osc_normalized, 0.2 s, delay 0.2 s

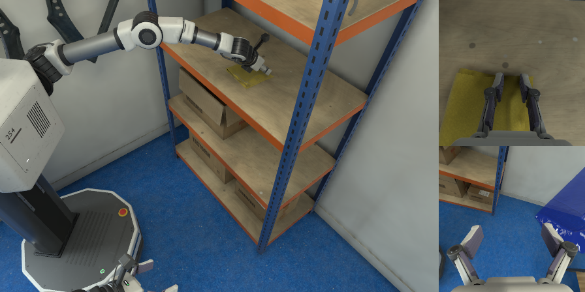R 598 -322 934, 64 57 -52, 76 -57 30, 96. L 823 517 971, 48 50 -72, 72 -70 -1, 28. Camera 761 -547 1763, -7 63 -78, 99 12 1

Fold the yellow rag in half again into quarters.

[0.001, 0.001, 0.000, 0.000, 0.000, 0.000, -1.00, -0.021, 0.018, 0.001, 0.009, -0.001, -0.002, 0.74]
